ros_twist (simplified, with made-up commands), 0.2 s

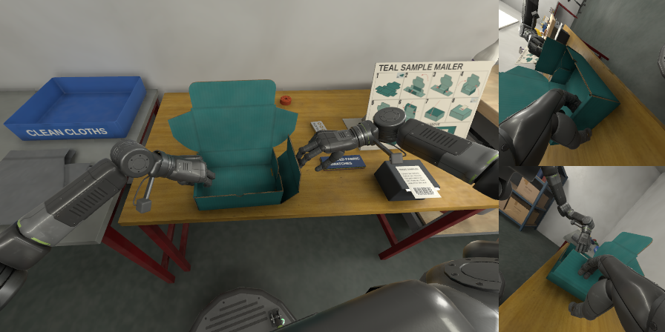R 403 -316 106, 8 46 -88, 17 87 47, 56, tips 15 11 125, 24 82 126, 7 82 125, -10 40 66, -22 39 60. L 480 9 45, 34 -8 -94, 20 98 -1, 26, tips 15 -26 124, 24 -67 125, 6 -67 125, -10 -40 66, -22 -39 60. Base. Head -17 48. Camera 95 -26 572, 59 -20 -78, -30 -95 2

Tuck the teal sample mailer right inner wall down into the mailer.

right_twist: {linear: {x: 0.027, y: 0.128, z: 0.030}, angular: {x: 0.18, y: -0.06, z: 0.00}}
right_gripper: {position: 0.056}
right_thumb: {thumb_x: 0.000, thumb_y: 0.000, thumb_z: 0.000}
right_index: {index_x: 0.000, index_y: 0.000, index_z: 0.000}
right_middle: {middle_x: 0.000, middle_y: 0.000, middle_z: 0.000}
right_ring: {ring_x: 0.000, ring_y: 0.000, ring_z: 0.000}
right_little: {little_x: 0.000, little_y: 0.000, little_z: 0.000}
left_twist: {linear: {x: 0.000, y: 0.000, z: 0.000}, angular: {x: 0.00, y: 0.00, z: 0.00}}
left_gripper: {position: 0.025}
left_thumb: {thumb_x: 0.000, thumb_y: 0.000, thumb_z: 0.000}
left_index: {index_x: 0.000, index_y: 0.000, index_z: 0.000}
left_middle: {middle_x: 0.000, middle_y: 0.000, middle_z: 0.000}
left_ring: {ring_x: 0.000, ring_y: 0.000, ring_z: 0.000}
left_little: {little_x: 0.000, little_y: 0.000, little_z: 0.000}
cmd_vel: {linear: {x: 0.000, y: 0.000}, angular: {z: 0.00}}
head: {pan: 0.00, tilt: 0.00}
